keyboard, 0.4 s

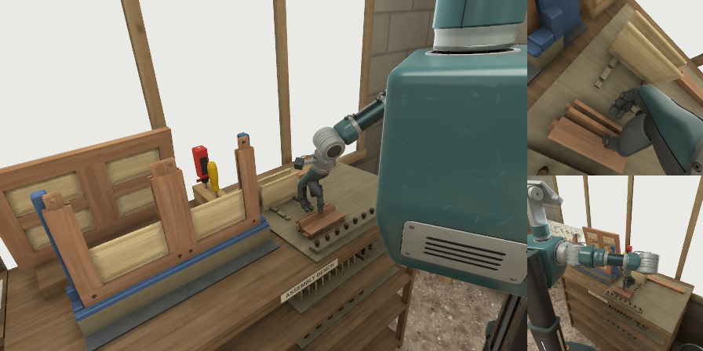R 119 509 810, 18 95 -25, -57 30 77, 35, tips 15 22 124, 24 72 125, 6 72 126, -10 40 66, -21 39 60. Base. Camera 567, -3 43 90, 100 8 0

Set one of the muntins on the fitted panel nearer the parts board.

> d3 f14 s4 k1 x1
